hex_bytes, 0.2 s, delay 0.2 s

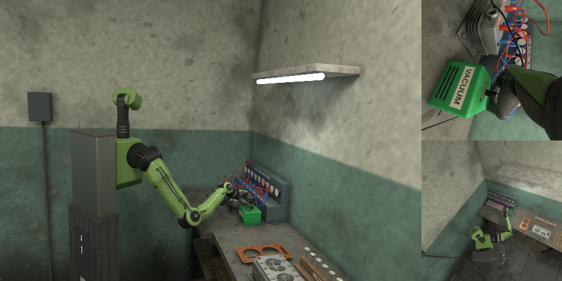R 277 619 1486, 81 54 -23, 28 0 96, 0, tips 16 37 106, 18 59 108, 6 44 65, -10 42 57. Base. Camera 1513, 1 16 99, 100 -5 0

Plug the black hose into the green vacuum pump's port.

800800800800800800D357FD7E480A7F780F80380080E7EF8017F48408008007FD
